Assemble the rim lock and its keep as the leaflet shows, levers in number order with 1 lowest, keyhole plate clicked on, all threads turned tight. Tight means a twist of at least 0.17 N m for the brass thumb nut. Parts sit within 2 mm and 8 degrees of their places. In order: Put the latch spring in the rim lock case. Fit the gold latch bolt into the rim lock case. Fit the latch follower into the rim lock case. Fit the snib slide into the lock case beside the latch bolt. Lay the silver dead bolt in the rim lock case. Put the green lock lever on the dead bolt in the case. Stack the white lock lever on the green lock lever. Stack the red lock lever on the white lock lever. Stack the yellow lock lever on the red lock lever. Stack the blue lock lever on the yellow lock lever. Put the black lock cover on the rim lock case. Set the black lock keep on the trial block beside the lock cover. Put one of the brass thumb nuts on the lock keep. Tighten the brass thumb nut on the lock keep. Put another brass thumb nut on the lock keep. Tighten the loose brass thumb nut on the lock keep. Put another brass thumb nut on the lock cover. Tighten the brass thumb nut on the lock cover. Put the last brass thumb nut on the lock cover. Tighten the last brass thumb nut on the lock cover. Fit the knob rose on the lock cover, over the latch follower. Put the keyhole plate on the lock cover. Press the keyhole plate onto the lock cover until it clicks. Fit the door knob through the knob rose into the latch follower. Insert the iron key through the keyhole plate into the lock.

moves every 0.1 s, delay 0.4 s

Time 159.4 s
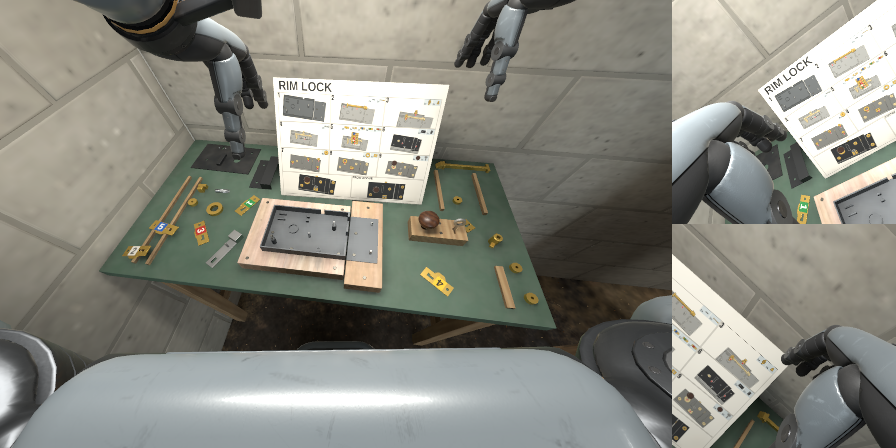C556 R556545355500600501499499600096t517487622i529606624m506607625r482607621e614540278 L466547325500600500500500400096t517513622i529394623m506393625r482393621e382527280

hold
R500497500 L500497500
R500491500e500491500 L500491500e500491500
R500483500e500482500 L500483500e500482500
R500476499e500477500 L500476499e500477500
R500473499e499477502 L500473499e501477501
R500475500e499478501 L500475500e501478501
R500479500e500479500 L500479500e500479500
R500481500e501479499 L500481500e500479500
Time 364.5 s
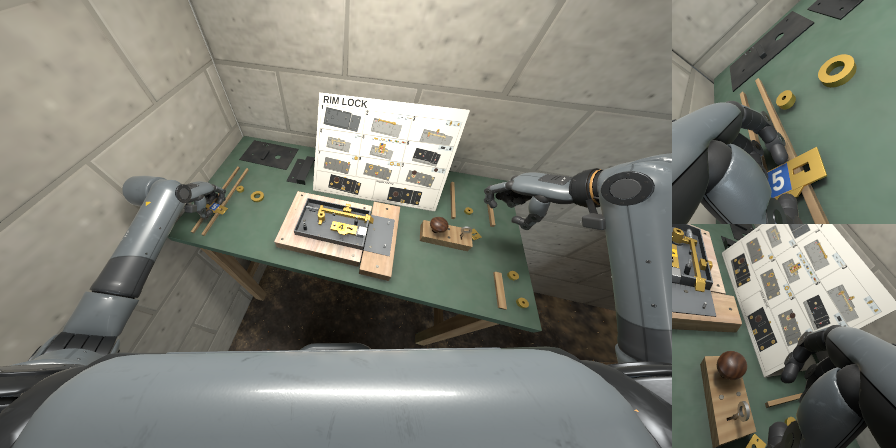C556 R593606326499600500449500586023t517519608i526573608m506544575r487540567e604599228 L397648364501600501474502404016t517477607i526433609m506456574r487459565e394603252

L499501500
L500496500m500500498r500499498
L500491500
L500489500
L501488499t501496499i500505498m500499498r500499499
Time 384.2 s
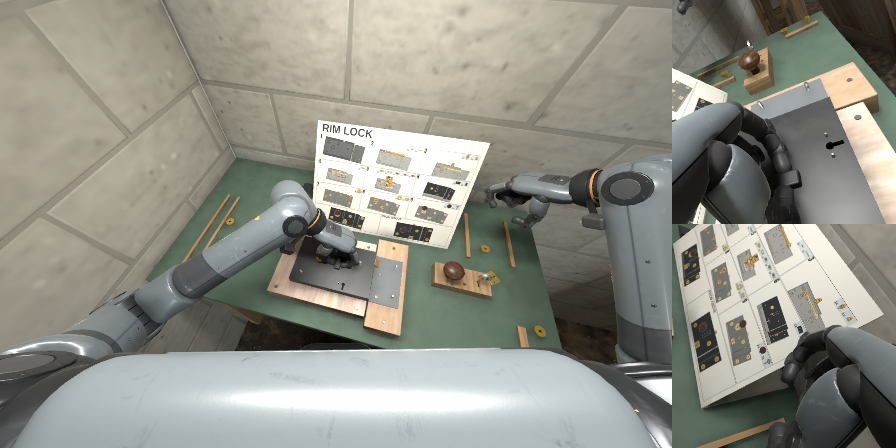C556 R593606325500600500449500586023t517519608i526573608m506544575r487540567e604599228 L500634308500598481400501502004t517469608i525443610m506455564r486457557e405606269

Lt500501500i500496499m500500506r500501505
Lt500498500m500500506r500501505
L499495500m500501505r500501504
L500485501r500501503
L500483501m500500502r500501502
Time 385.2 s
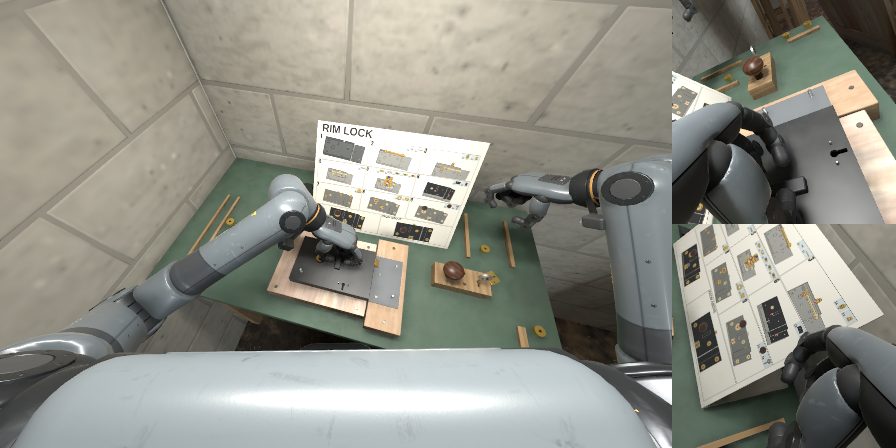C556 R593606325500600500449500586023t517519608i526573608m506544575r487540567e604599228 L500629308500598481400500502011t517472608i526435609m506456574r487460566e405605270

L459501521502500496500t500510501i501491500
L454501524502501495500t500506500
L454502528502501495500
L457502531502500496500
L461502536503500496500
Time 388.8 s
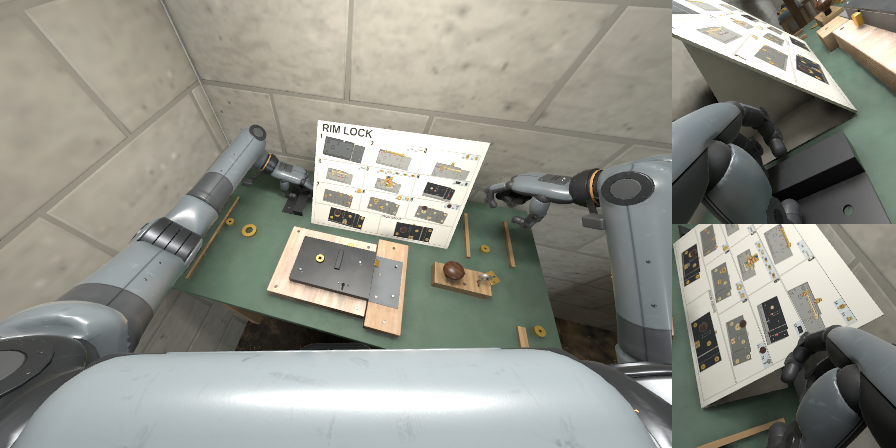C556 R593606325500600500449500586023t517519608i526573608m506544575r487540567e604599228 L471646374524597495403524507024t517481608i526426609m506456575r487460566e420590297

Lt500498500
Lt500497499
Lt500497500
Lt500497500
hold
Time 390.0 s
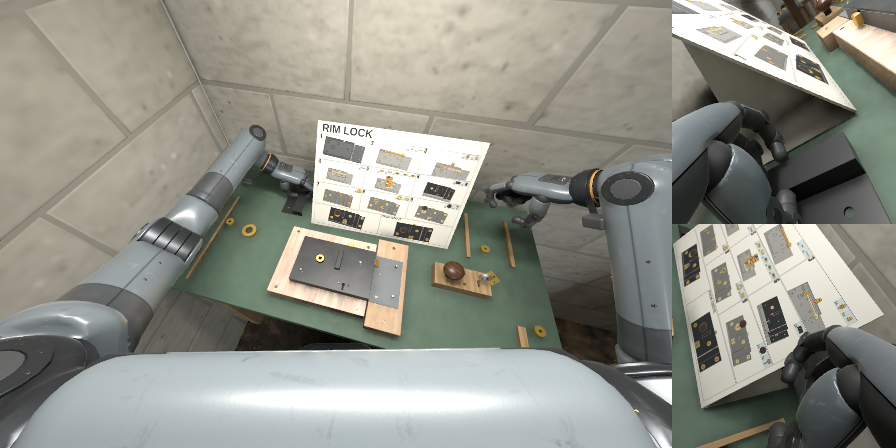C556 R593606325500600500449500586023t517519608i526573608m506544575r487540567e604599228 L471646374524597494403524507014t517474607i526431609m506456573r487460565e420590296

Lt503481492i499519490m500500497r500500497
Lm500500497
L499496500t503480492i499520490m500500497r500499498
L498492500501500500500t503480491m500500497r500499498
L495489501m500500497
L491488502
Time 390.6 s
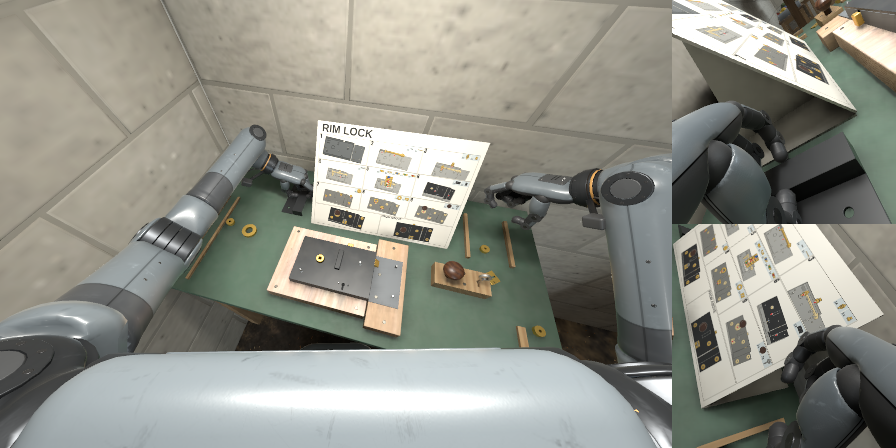C556 R593606325500600500449500586023t517519608i526573608m506544575r487540567e604599228 L471646374524597495403524507014t517473607i526430609m506456568r487460560e420590296

L485488504t503479490m500499499r500499499
L481487503500501500500
L483486494500510501500
L488486484500520501500
L492487477500525501500
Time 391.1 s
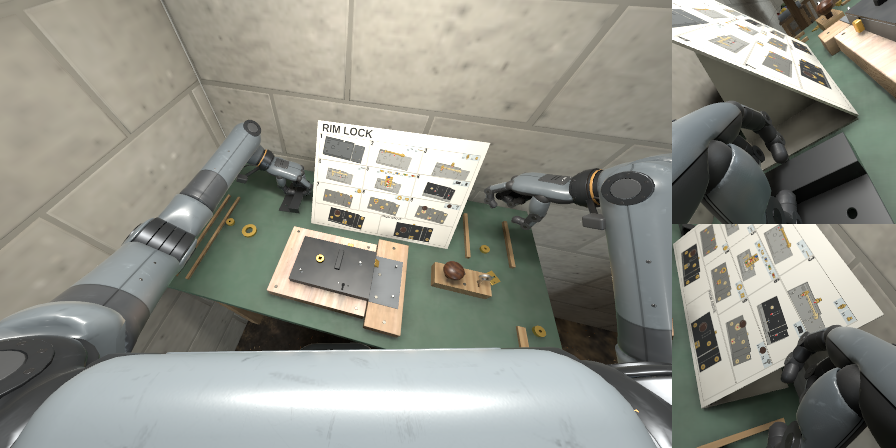C556 R593606325500600500449500586023t517519608i526573608m506544575r487540567e604599228 L468642374524597495403524507014t517473608i526431609m506456564r487459557e418590296

L492489473500526501500
L491491472499526501500
L490492471499526501500e492493501
L490493471500526501500e486490500
L490494471500526501500e484488499
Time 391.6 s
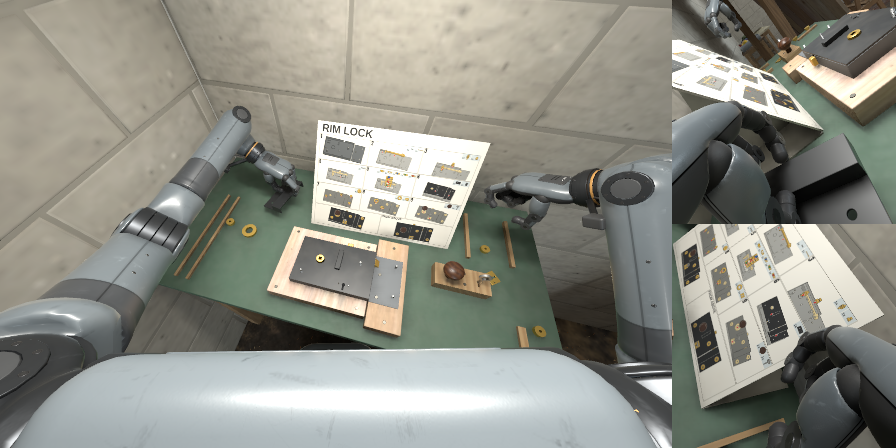C556 R593606325500600500449500586023t517519608i526573608m506544575r487540567e604599228 L460635368521597490409523535014t516473608i526432609m506455563r487458557e417585298

L491494470500526501500e483486499
L492493469499526501500e484485499
L494493469499526501500e484483499
L496493469500525500500e484482499
L499492469500525500500t505479489r500499500e486480500
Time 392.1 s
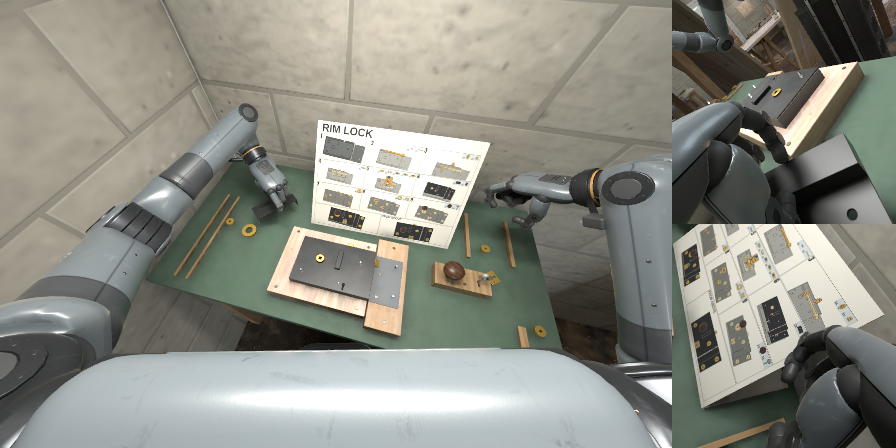C556 R593606325500600500449500586023t517519608i526573608m506544575r487540567e604599228 L454632352512598483435521573014t516473608i526432609m506455563r487458557e411581298

L503491469500526500500e490477503
L510491471500526500500e497478507
L517490474500526501500e504479510
L523490479500526501500e513479515
L527491484500525500500e522477520
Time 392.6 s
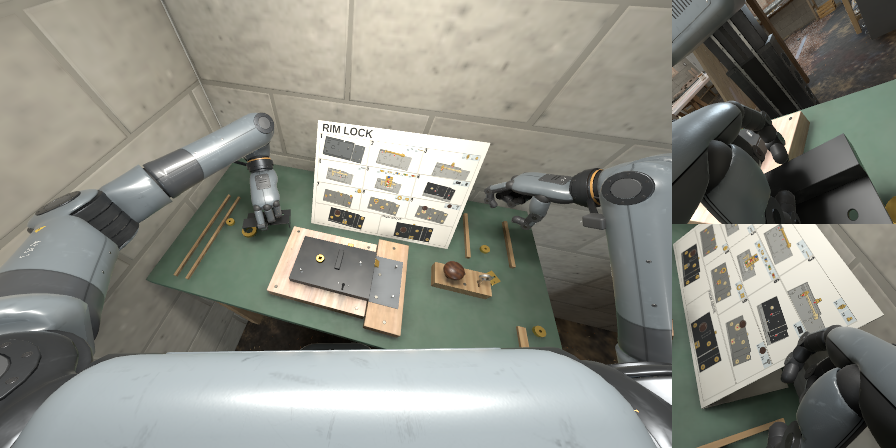C556 R593606325500600500449500586023t517519608i526573608m506544575r487540567e604599228 L452628336502598480476520595014t516473608i526432609m506455563r486457557e402572297

L530492490500525500500e528477521
L531491494500525500500e532477520
L531492497500525500500e538478519
L531493500500525499500e539477516
L531493501501525499500e541477513
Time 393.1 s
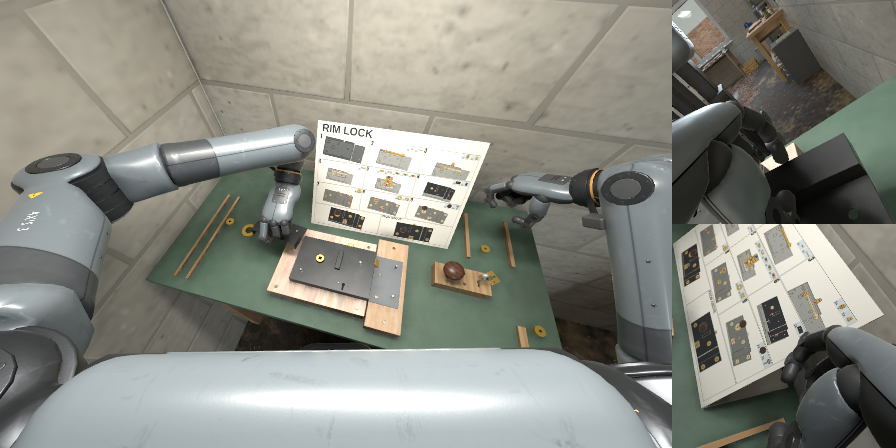C556 R593606325500600500449500586023t517519608i526573608m506544575r487540567e604599228 L462624324492598483524519595014t516473608i526432609m506455563r486457557e406560304

Re500498499 L532493502501525499500e544475510
L532493502501525499500e545475507
L532493502501525499500e543474502
L531493502501525499500e544475499
L531493502500525499500e542475495
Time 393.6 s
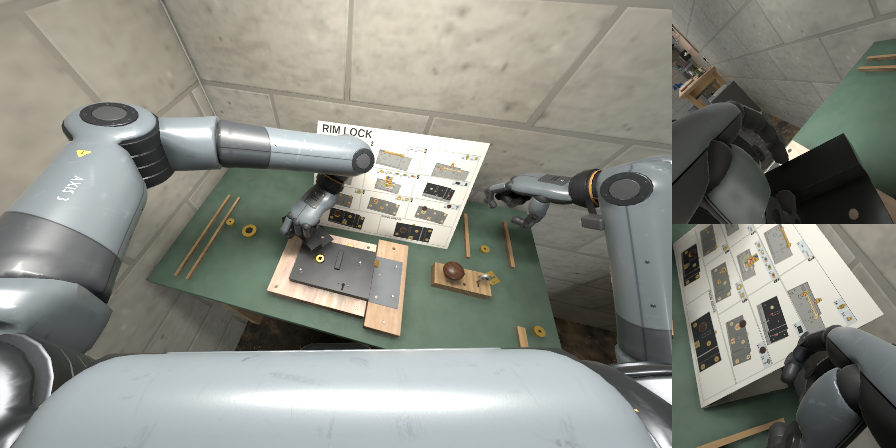C556 R593606325500600500449500586023t517519608i526573608m506544575r487540567e604600228 L479621323485598489566518573014t516473608i526432609m506455563r486457557e427549313

L530493502500524499500e541476492
L527494502501522499500e533483492
L517496501501514500500e518493495
Le505497498
L499499501t506479489
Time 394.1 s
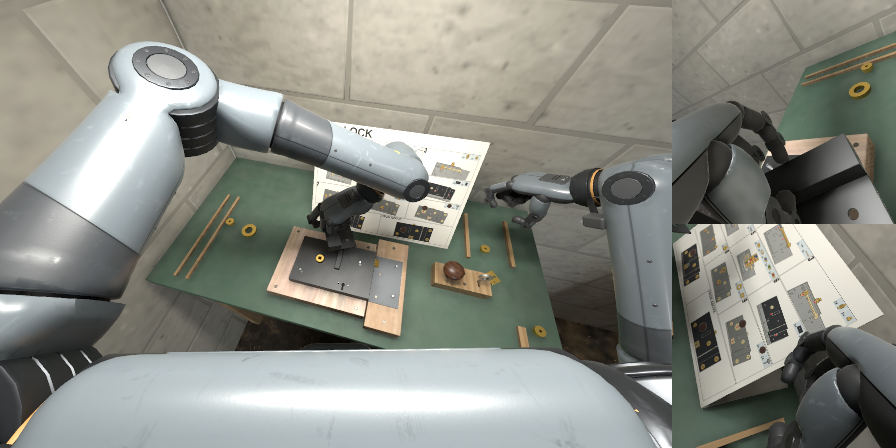C556 R593606325500600500449500586023t517519608i526573608m506544575r487540567e604599228 L496617325483598497592517534014t516473608i526432609m506455563r486457557e451535314

hold
hold
hold
B497500495
L500499500500500499500 B489500482
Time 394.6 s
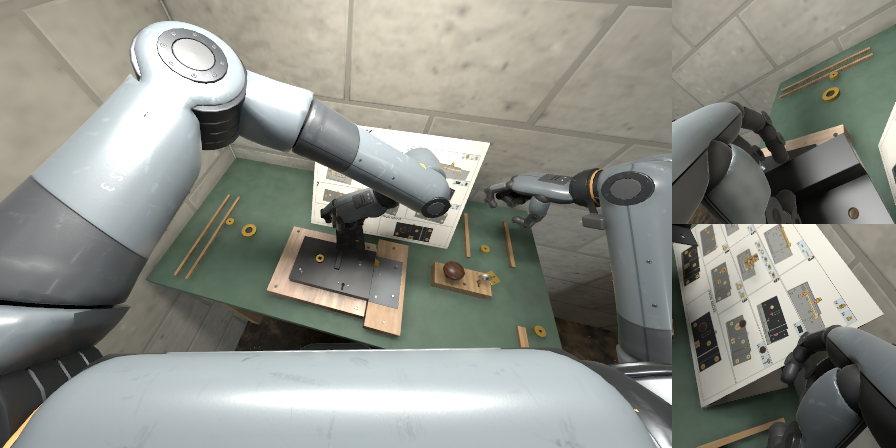C556 R593606325500600500449500586023t517519608i526573608m506544575r487540567e605599228 L502617325482598500597517518014t517473609i526432609m506455563r486457557e460530311

R500499498 B479501463
L502497495 B470502446
R503498493 B464502438
B464502441
B469501450
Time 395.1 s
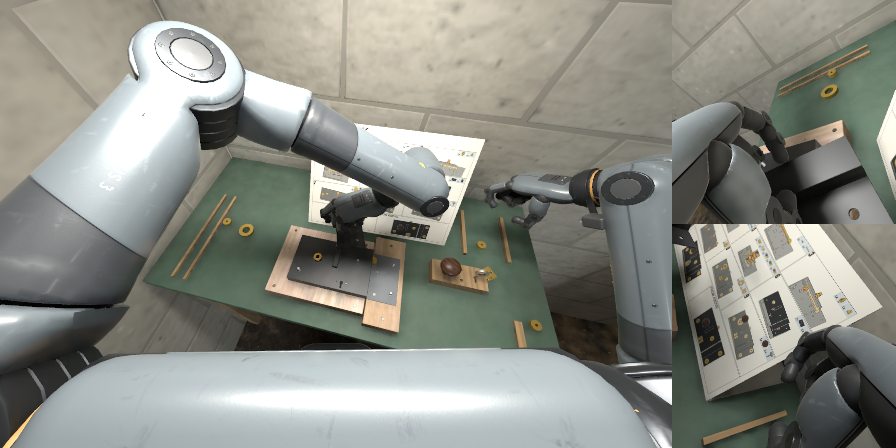C557 R594606325500600499449501586023t517519608i526573608m506544575r487540567e605599229 L502617325483599500597517519014t517473609i526432609m506455563r486457557e459530310

B478501464
B489500483
R498501505
R499501505 L499500504
L499500502
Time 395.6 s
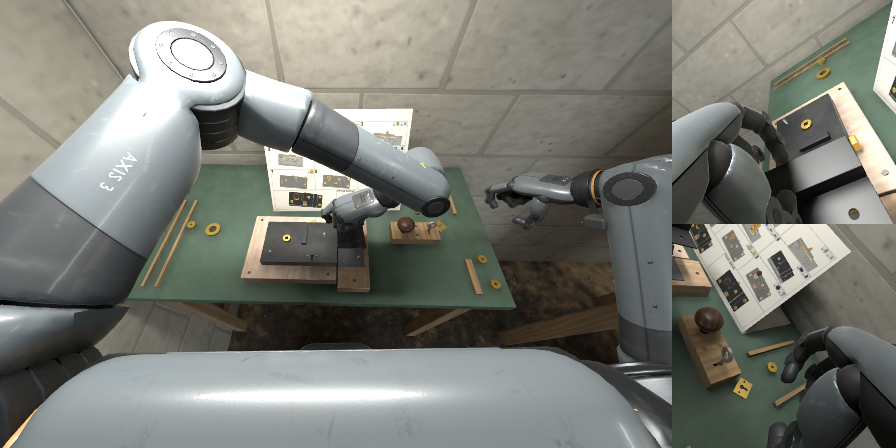C556 R593606326499600500449499586023t517519608i526573608m506544575r487540567e603599232 L502616326483598501597517519014t517473609i526432609m506455563r486457557e458531314

Lt505478487i498518491
hold
hold
hold
hold
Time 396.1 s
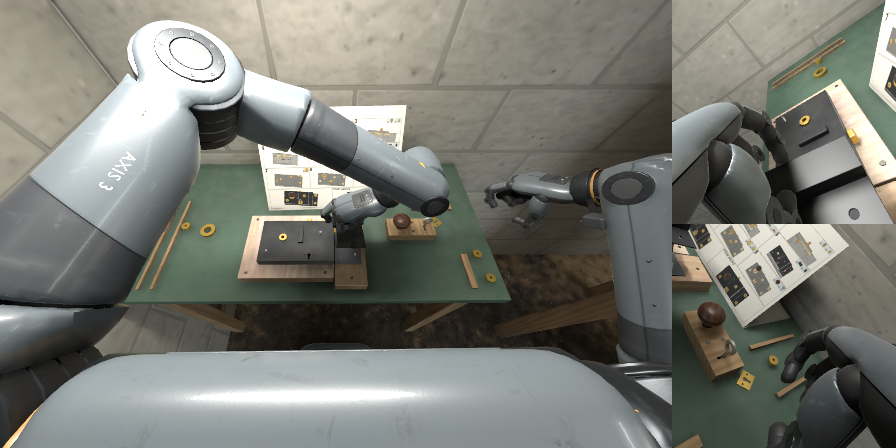C556 R594606325499600500449500586023t517519608i526573608m506544575r487540567e604599227 L502617325483599500597517519014t517473609i526432609m506455563r486457557e460530311

Lt505480489i498520489
hold
L499505499
L498515500
L498522501
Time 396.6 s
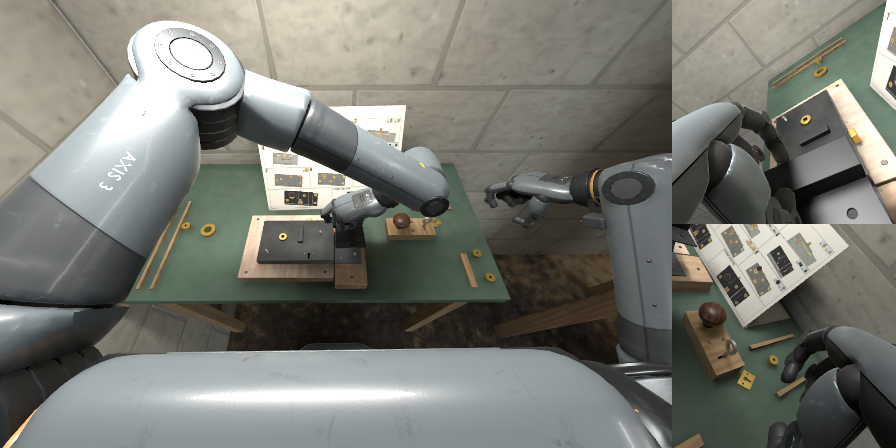C556 R594606325500600500449500586023t517519608i526573608m506544575r487540567e604599228 L502617325483599500597517519013t517472608i526431610m506455563r486457557e460530311

L498524502499500500500
L498518501
L499510500
L500504499
hold
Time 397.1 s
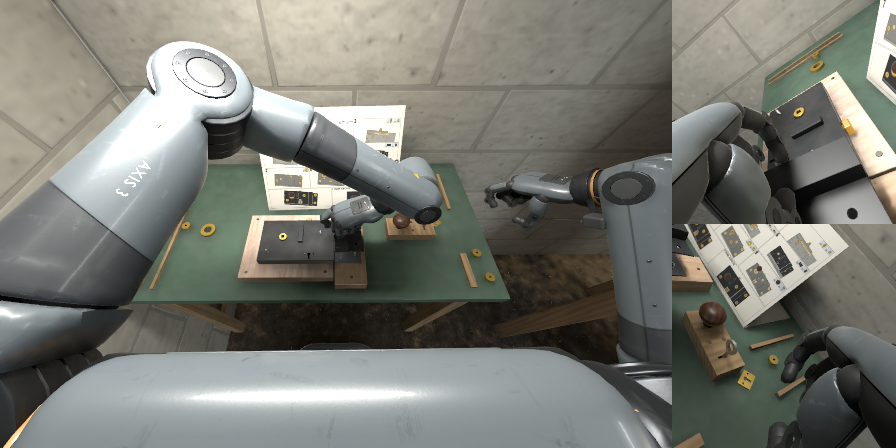C556 R594606325500600500449500586023t517519608i526573608m506544575r487540567e604599228 L501624326483599500597517519013t517472608i526431610m506455563r486457557e460534312

hold
L501500496506503499500e501492499
L502501493512505498500e503487498
L501501494509504498500
hold
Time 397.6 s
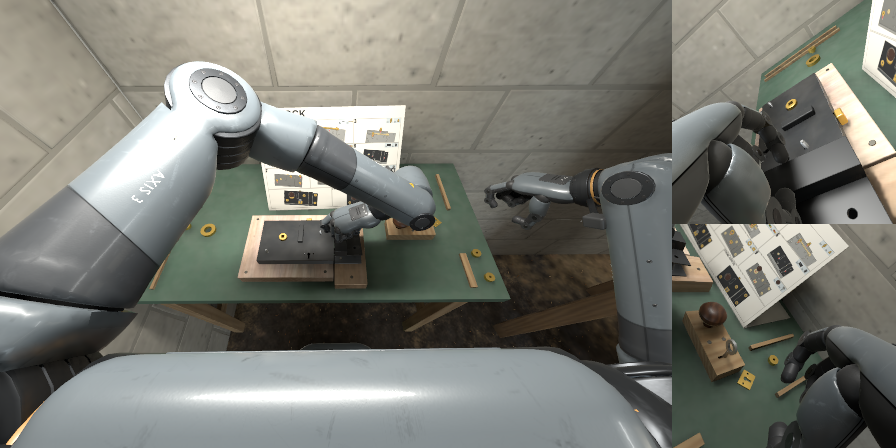C556 R594606326500600500449500586023t517519608i526573608m506544575r487540567e604599228 L501629326483599499597517518013t517472608i526431610m506455563r486457557e461539312

L500499500
hold
hold
hold
L500500498
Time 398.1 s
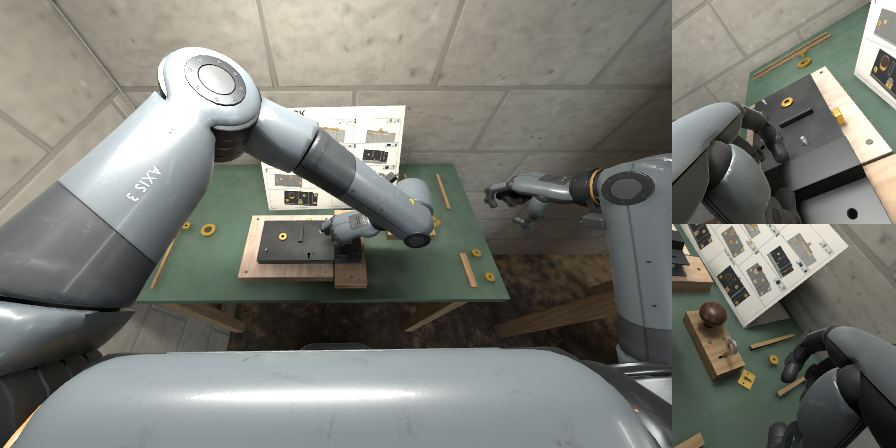C556 R594606326499600500449500586023t517519608i526573608m506544575r487540567e604599228 L501629324485598511598513515013t517472608i526431610m506455563r486457557e462535312

L500501498501500500500
L500503499
L500504500
L500504500
L500503500
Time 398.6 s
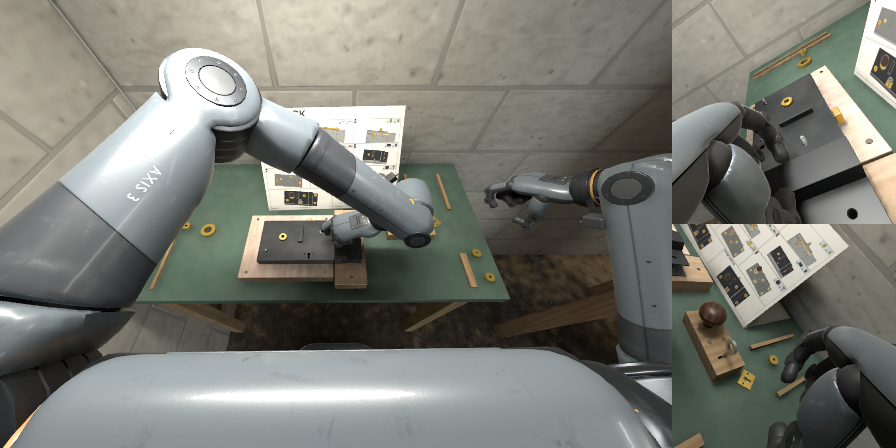C556 R594606326500600500449500586023t517519608i526573608m506544575r487540567e604599228 L501630324485598511598513515013t517472608i526431610m506455563r486457557e462536312

L500503500
L500504500
L500504500
L500504500
L500504499
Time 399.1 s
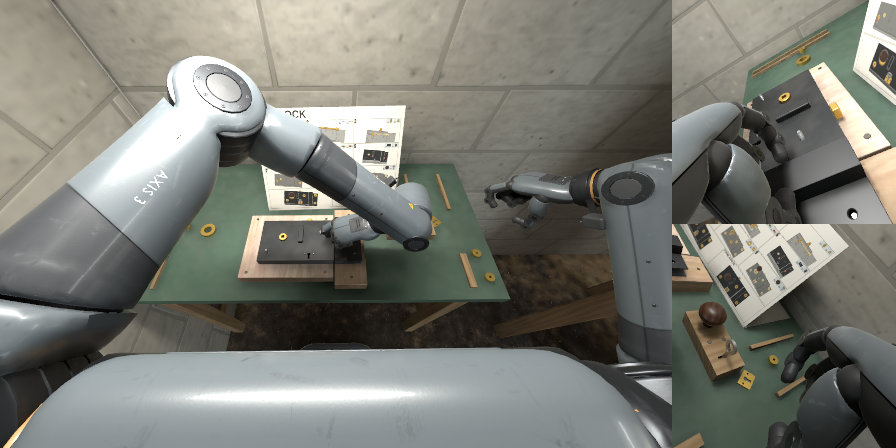C556 R594606326500600500449500586023t517519608i526573608m506544575r487540567e604599228 L502632324485598512598513515013t517472608i526431610m506455563r486457557e463537312

L500504499
L500504499
L500504500t506480490i498521488
hold
L499501500
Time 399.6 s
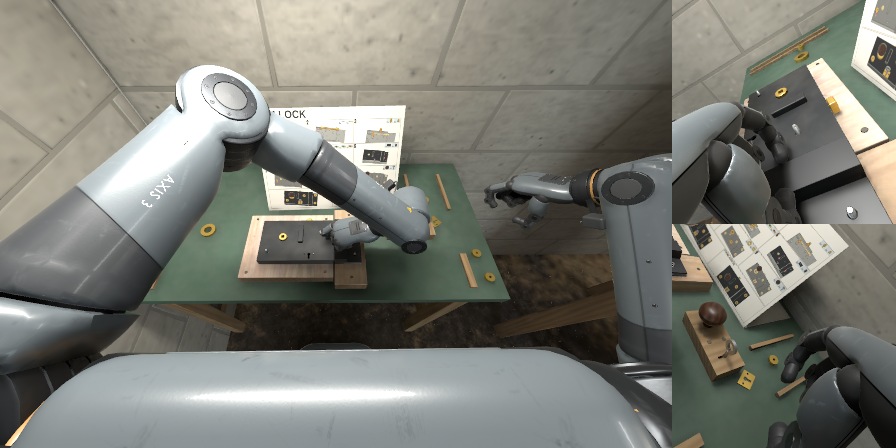C556 R594606326500600500449500586023t517519608i526573608m506544575r487540567e604599228 L502635324485598512598513515013t517472608i526431610m506455563r486457557e463539312

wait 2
Rt500499501i500501503m500500501
Rt500495507i500508510m500501511
Rt500484514i501520515m500510531
Rt500474512i502526511m500538545
Rt500476506i502519504m500559535
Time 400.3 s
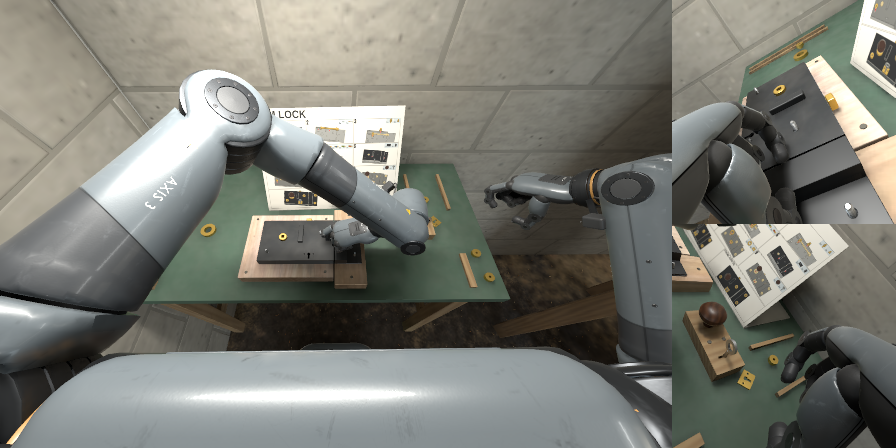C556 R593606326499600500449500586023t517519608i526573609m506544575r487540567e604599228 L502636324485598512598513515013t517472607i526431610m506455563r486457557e463540312

Rm500545516
Ri500505499m500527501
Rt500497499m500511499
hold
L500499500
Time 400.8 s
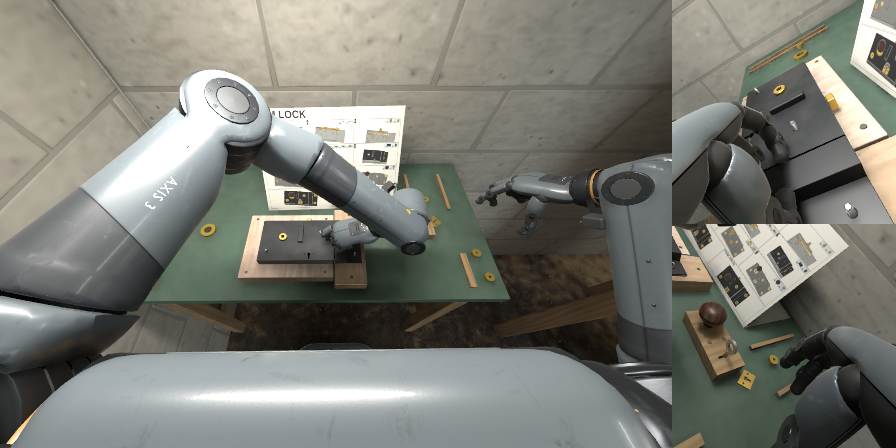C556 R593606326499600500449500586088t517492623i529602624m506590625r487540567e604599228 L502636324485598512598513515013t517472607i526431610m506455563r486457557e463540312

hold
hold
hold
hold
hold
hold
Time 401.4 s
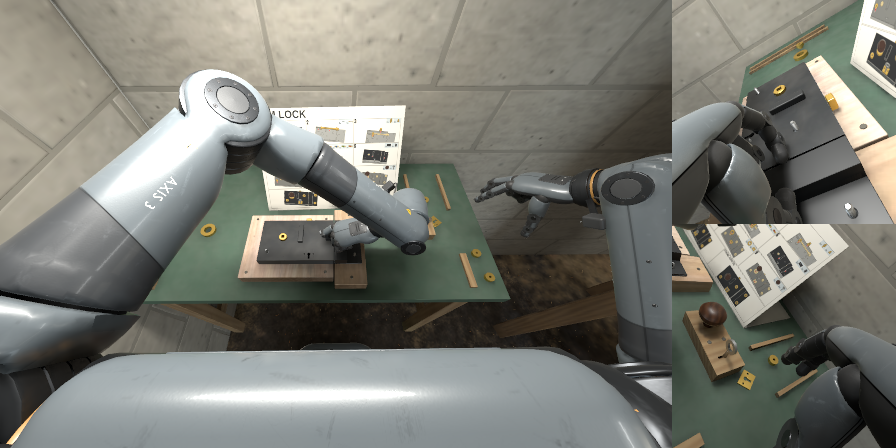C556 R594606325500600500449500586096t517487622i529606623m506607624r487540567e604599228 L502636324485598512598513515013t517472607i526431610m506455563r486457557e463540312

hold
R504516497t500510502i499493501m500496500 Lt504486494i499516491
R507534494501500500500t500516502i499487501m500491500 Lt501496499i499505498
R510545492501499500500t500517501i499486500m500487500 Lt500501500i500499500
R511547491501499500500t500513500i499488500m500487500 Lt500502500i500498500
R510543492t500512500i499487500m500488500 L500500500t500503500i500497500
R508534493501500500500t500514500i499487500m500488500 Lt500505500i500496499m500501503r500501503
R504519496t500509500i499488500m500488500 Lt500505500i500498499m500501507r500501505
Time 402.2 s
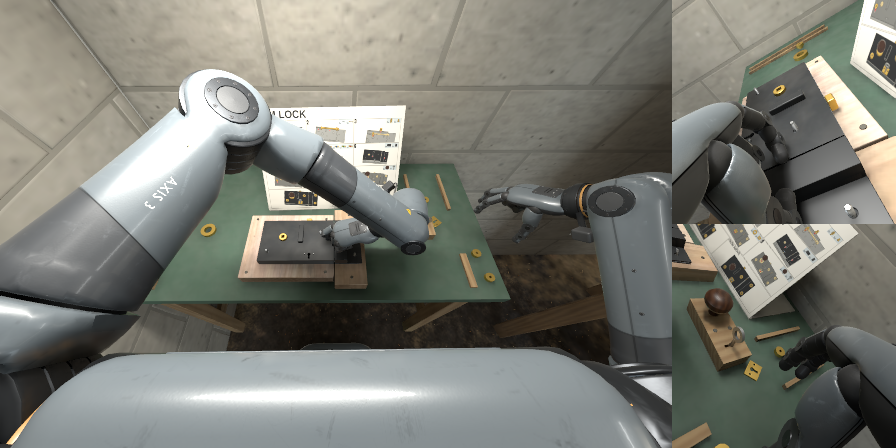C556 R595615324499600501448499586082t517499624i528595625m506600624r487540567e602601224 L502636324485598512598513515013t517472607i526431610m506455563r486457557e463540312

R501506499t500505500i499493500m500488500 Li500500499m500502507r500501505
Rt500502500i500495500m500489500 Lt500502500m500500506r500501505
Rt500502500i500496500m500495500 L500499500m500500505r500501505
Rt500503500m500497500 L500493499r500501504
Rt500504500 L498486499500498500500
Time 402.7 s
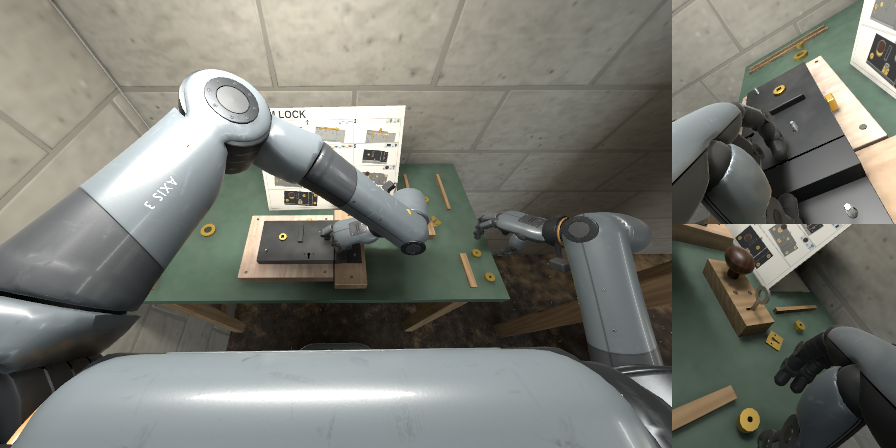C556 R599633321499600502448498585044t517517623i526576624m506580624r487540567e596603217 L502636324485598512598513515020t517478607i526427610m506456568r487458560e463540312

Ri500498500m500497500 L488481500500488499500
Rt501514497i499492499m500492498r500500498 L476479502499478498500
Rt500503500i500499500m500498500r500500499 L467483502498473498500e465488505
Rt500497501i500503501m500502501r500500501 L461488503499471498500e461488503
Rr500500501 L459491503499471498500e458490501
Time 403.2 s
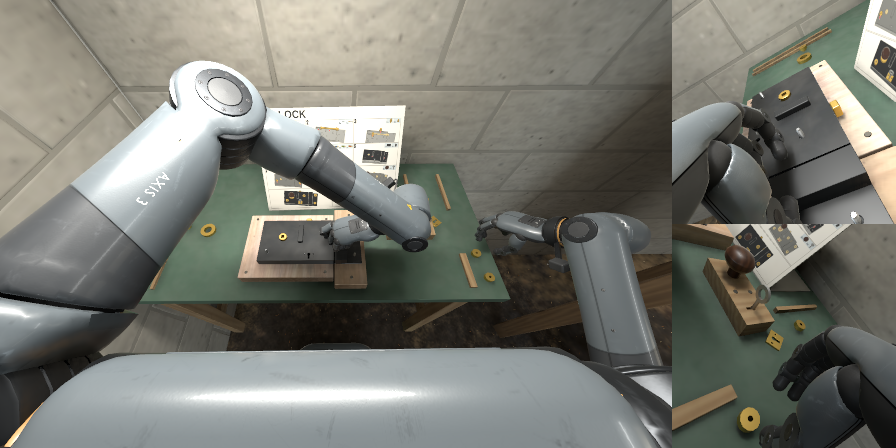C556 R599633321499600502448498585034t517521624i526571624m506572624r487540567e596603217 L501632324485598512597513518021t517479607i526428609m506457574r487460566e462538312

Ri500502500 L459492502499471498500e455491498
Rt500499500m500501500 L460493502500471498500e455493495
L459493502500470498500e455493492
L459493502500471498500e455492488
L458492502500471498500e456492485
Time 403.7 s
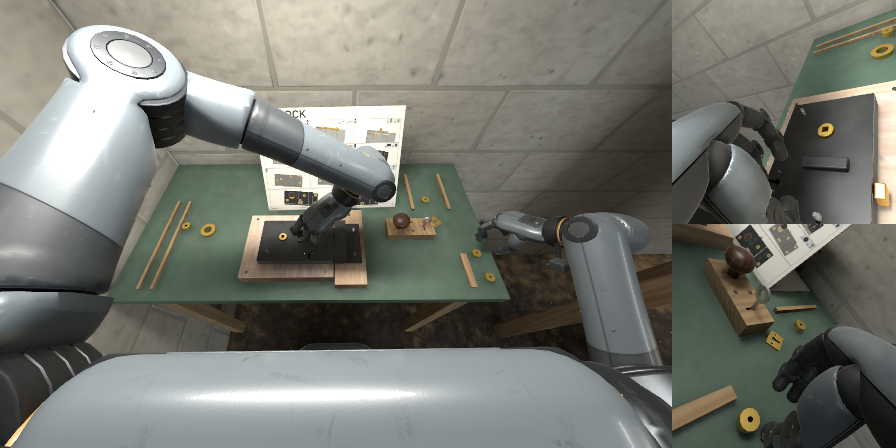C556 R599633321499600502448498585031t517523624i526571625m506570625r487540567e596604217 L482624325486599502576509564021t517479607i526428609m506457574r487460566e443532314

L458492502500471498500e456493481
L459493502501471498500e458493478
L460493501501471498500e461494476
L459492501501471498500e463493473
L459493502501471499500
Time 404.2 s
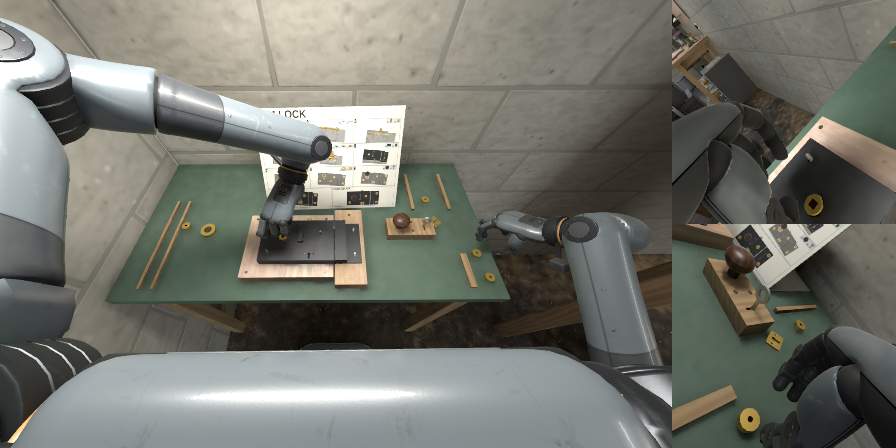C556 R599633321499600502448498585032t517523624i526571625m506571625r487540567e596604217 L459620326491600496530506595021t517479607i526428609m506457574r487460566e418527309

L459492502502471499500
L459493501502471499500
L459493501502471499500
L460493502502471500500e478496468
L460492502502472500500e482495469
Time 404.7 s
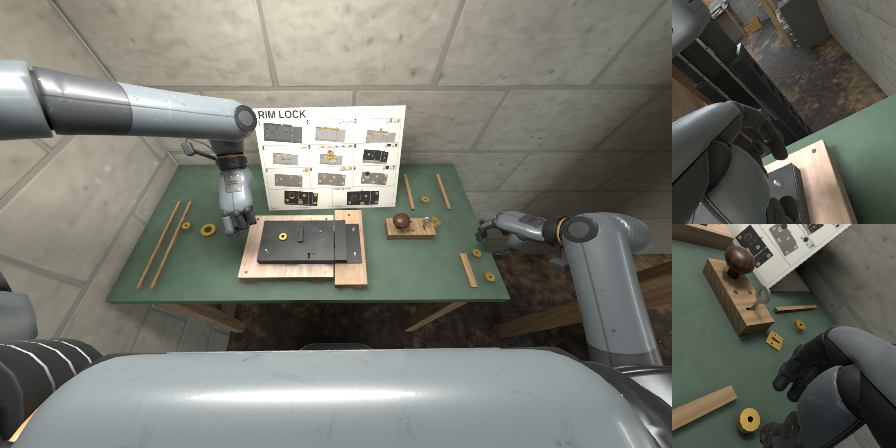C556 R599633321499600502448498585032t517523624i526571625m506571625r487540567e596603217 L437616328497600495475504597021t517479607i526428609m506457574r487460566e396524295

L463493501502474500500
L468494501502477500500
L481497500501486500500
L494499501
hold
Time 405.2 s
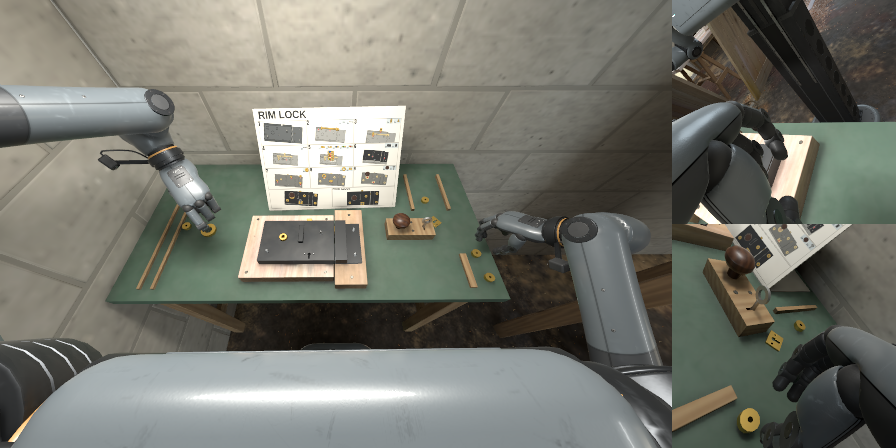C556 R600633321499600502448498585032t517523624i526571625m506571625r487540567e596603217 L415612329500600499428501570021t517479607i526428609m506457574r487460566e382523277

hold
hold
hold
hold
R500499500
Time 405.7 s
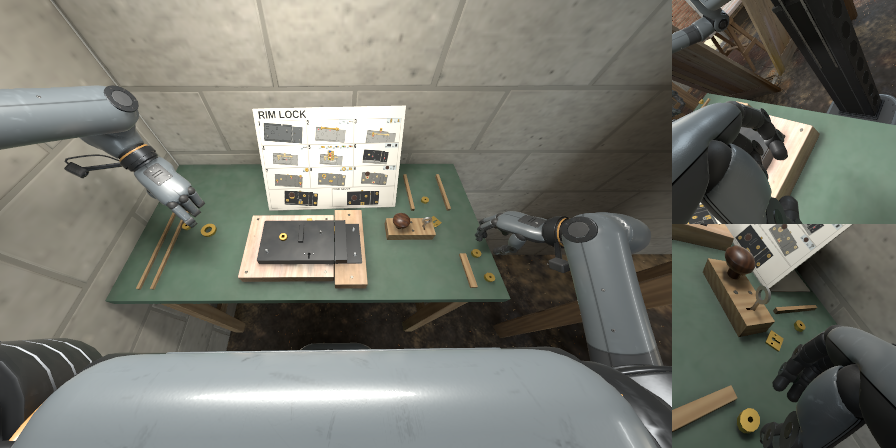C556 R599633321499600502448498585032t517523624i526571625m506571625r487540567e596603217 L408611330500600500417500556021t517479607i526428609m506457574r487460566e378523270

R500499500
hold
hold
hold
R497513499
R495525498
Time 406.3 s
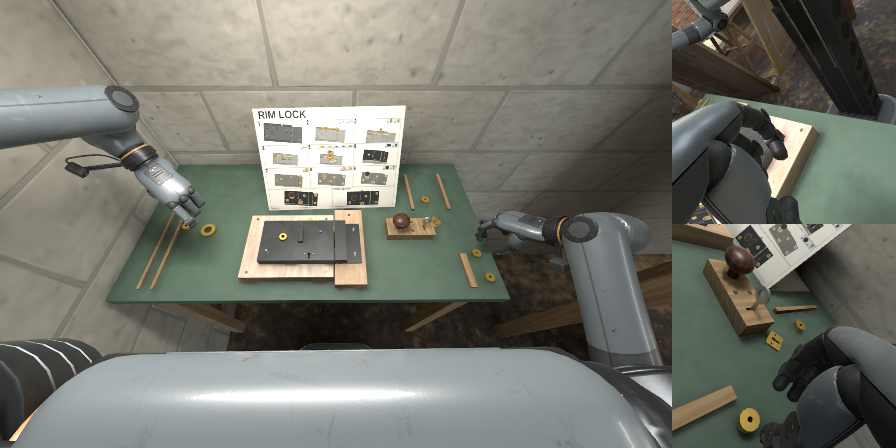C556 R599632321499600502448498585032t517523624i526571625m506571625r487540567e596603217 L408611330500600500418500557021t517479607i526428609m506457574r487460566e378523270

R497528498
R499525499
R500520499
R500514500
R500507500
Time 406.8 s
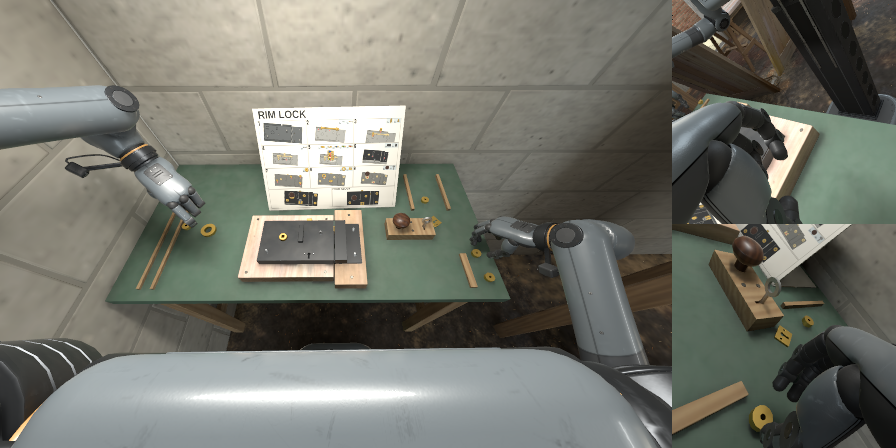C556 R598639320499600502448498585032t517523624i526571625m506571625r487540567e595604215 L408611330500600500418500557021t517479607i526428609m506457574r487460566e378523270

hold
hold
R501503500500500500500
Rt500503500i500497500m500497500
R500503500t500505500i500495500m500495500
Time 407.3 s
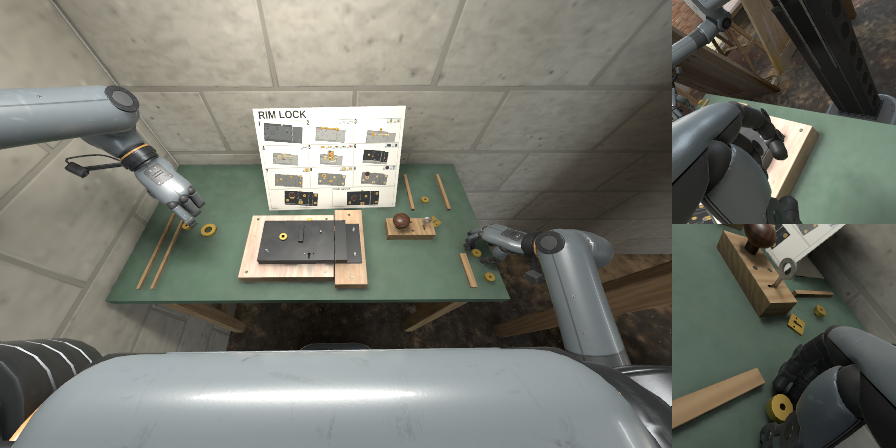C556 R598647320499600502448498585032t517522624i526571625m506571625r487540567e593606215 L408611330500600500418500557021t517479607i526428609m506457574r487460566e379523270

Rt500505500m500495500
Rt500506500i500495500m500494500
Rt500506500i500495500m500494500
Rt500507500i500495500m500494500
Rt500508499i500495500m500494500
Rt500510499i500495500m500494500
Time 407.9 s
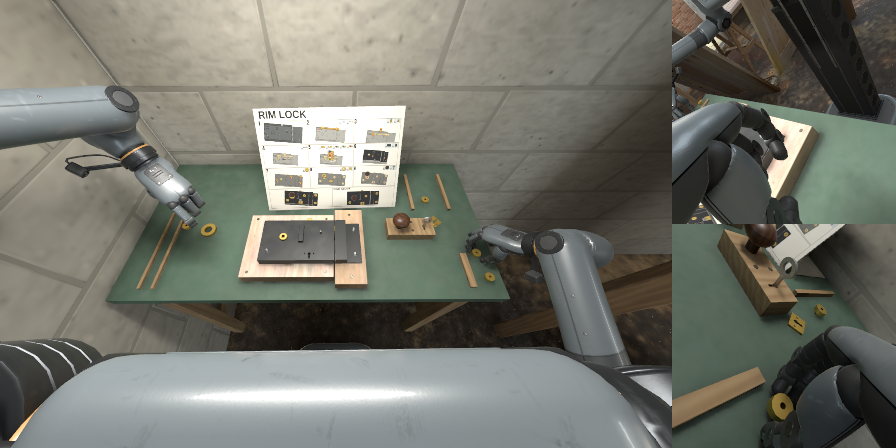C556 R598646320500600501448498585026t517524624i525566625m506566625r487540567e593606215 L408611330500600500418500557021t517479607i526428609m506457574r487460566e379523270

Rt500507499i500499500m500498499
Rt501512497i500497498m500497497r500500499
Rt501517496i500495498m500495497r500500497
Rt502519495i500494498m500494497
Ri499494498m500493497r500500497
Ri499493498r500500497
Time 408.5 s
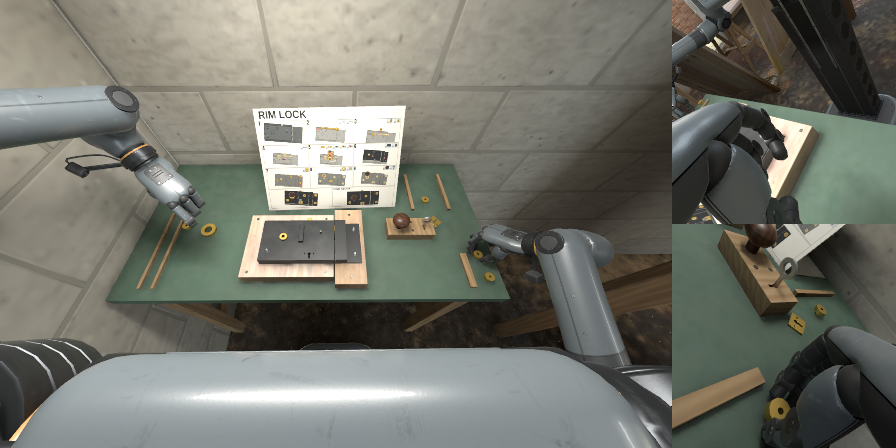C556 R598646320500600501448499585018t517525625i525560625m506559626r487540567e593606215 L409611330500600500418500557021t517479607i526428609m506457574r487460566e379523270

Rr500500497
hold
Rr500500497
R500503501
R500498500
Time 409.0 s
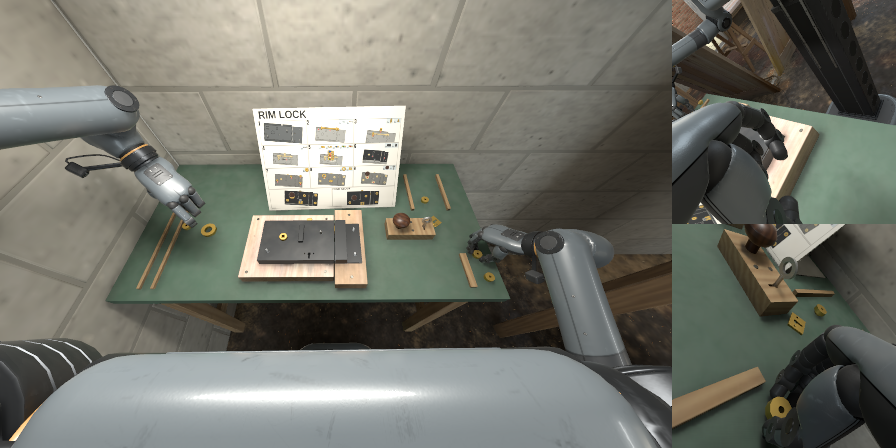C556 R598646320500600501448499585017t517527624i525561625m506559625r487540562e593606215 L408611330500600500418500557021t517479607i526428609m506457574r487460566e379523270

R500492500500500500500r500501498
R500489500 L500500500
R499487500
R496478500500503500500r500501499e500500500
R491467501500506500500e499501501
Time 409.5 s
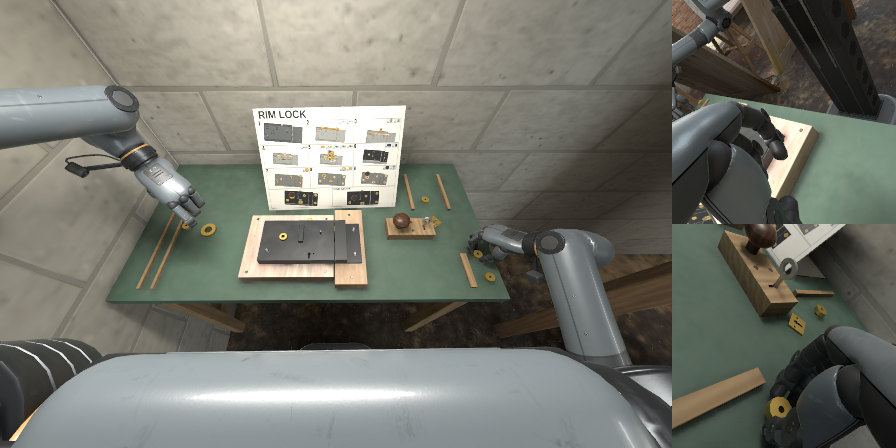C556 R598646320499600501448499585016t517527624i525561625m506559625r487540558e593605215 L408611330500600500418500557021t517479607i526428609m506457574r487460566e378523270

R479464504500508500500
R465468507500509500500
R454480508500510501500
R448491509500510501500
R446497509500510500500
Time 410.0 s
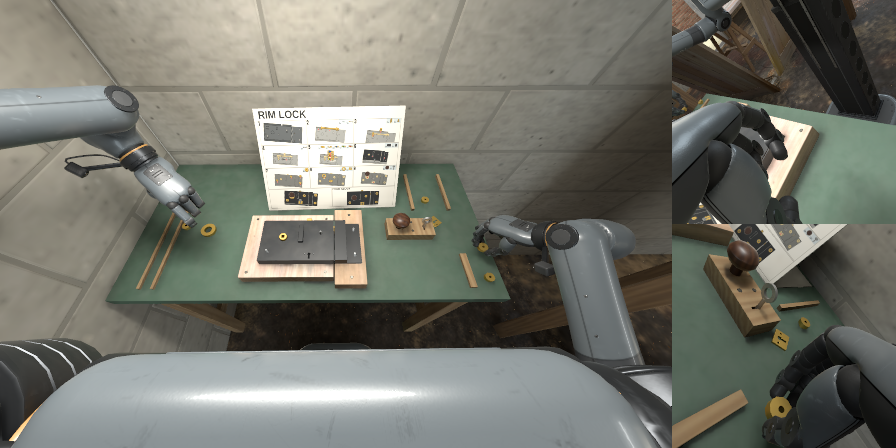C556 R595633320500600501453499588016t517527624i525561625m506559625r487542556e593605215 L408611330500600500418500557021t517479607i526428609m506457574r487460566e378523270

R446499509500510500500
R446500509500510500500
R446501510500509500500
R446501510500509501500
R447500509500510501500
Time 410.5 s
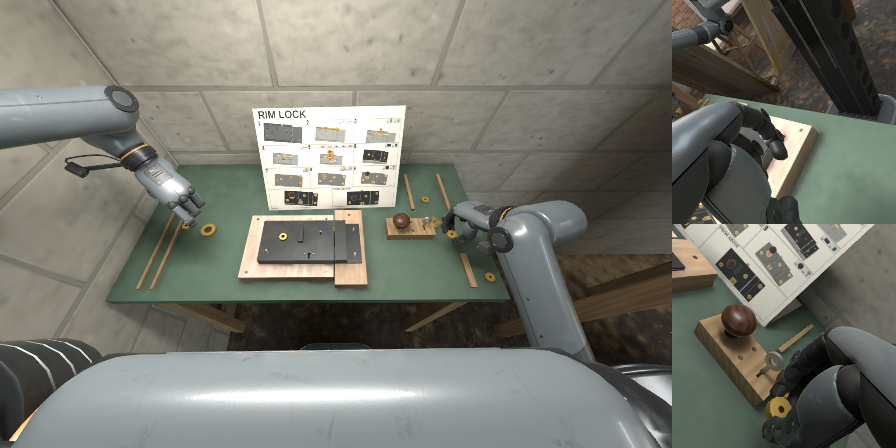C556 R569626325500600501471499596016t517527624i525561625m506559625r486542556e589609219 L408611330500600500418500557021t517479607i526428609m506457574r487460566e378523270

R447500509500510500500
R447501510500510500500
R446501510500510500500
R447502509500509500500
R452509508500509501500e479502528
